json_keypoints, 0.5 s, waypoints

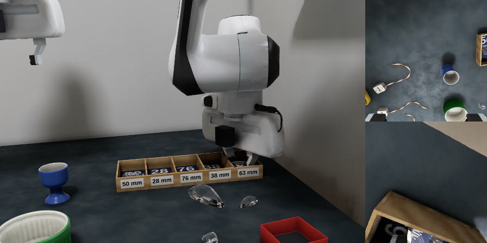R 689 -297 20, 0 0 -100, -80 -60 0, 35. L 633 120 250, 0 0 -100, 0 -100 0, 80. Camera 4 -205 267, 97 3 -22, 2 -100 -4
{"right": {"points": [689.4, -297.2, 140.1, 711.2, -281.1, 20.0, 667.0, -313.8, 20.2]}, "left": {"points": [633.5, 119.7, 369.6, 633.5, 69.7, 249.6, 633.4, 169.7, 249.6]}}

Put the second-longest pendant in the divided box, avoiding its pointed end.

{"right": {"points": [689.3, -297.4, 140.4, 717.0, -276.8, 20.3, 661.0, -318.6, 20.5]}}
